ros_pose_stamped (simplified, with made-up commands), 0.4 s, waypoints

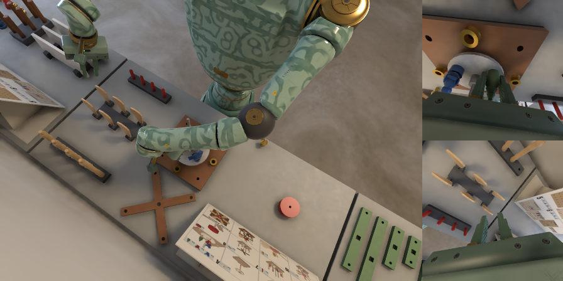R 419 -333 228, 23 -16 -96, 76 -58 28, 22. L 422 2 56, -41 7 -91, -15 -99 -1, 27. Base. Camera 642 237 832, -36 -18 -92, -54 84 5
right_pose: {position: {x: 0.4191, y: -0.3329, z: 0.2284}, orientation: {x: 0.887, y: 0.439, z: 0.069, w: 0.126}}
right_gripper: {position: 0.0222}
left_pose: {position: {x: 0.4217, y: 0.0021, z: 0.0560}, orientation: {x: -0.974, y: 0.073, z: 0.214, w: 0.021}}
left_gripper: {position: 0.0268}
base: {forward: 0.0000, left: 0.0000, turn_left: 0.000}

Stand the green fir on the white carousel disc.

right_pose: {position: {x: 0.4392, y: -0.3177, z: 0.2278}, orientation: {x: 0.908, y: 0.395, z: 0.073, w: 0.117}}
left_pose: {position: {x: 0.4220, y: 0.0019, z: 0.0565}, orientation: {x: -0.974, y: 0.073, z: 0.213, w: 0.022}}
left_gripper: {position: 0.0378}
base: {forward: 0.0000, left: -0.0002, turn_left: 0.000}
